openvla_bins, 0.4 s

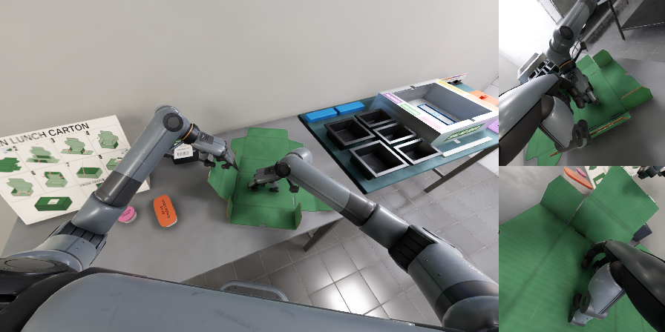R 57 99 741, 1 62 79, -98 -14 12, 28, tips 17 15 108, 27 76 108, 6 44 75, -13 40 66. L -105 1 624, 7 61 79, -100 3 7, 10, tips 17 -28 108, 26 -65 109, 6 -44 75, -13 -40 68. Base. Head 8 52. Camera 1446, 0 -62 -79

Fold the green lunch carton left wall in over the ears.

128 128 128 128 128 128 93 129 129 128 128 128 128 128 128 128 128 128 128 144 175 104 142 122 128 27 128 129 128 128 128 128 128 128 128 128 128 128 128 128 128 128 128
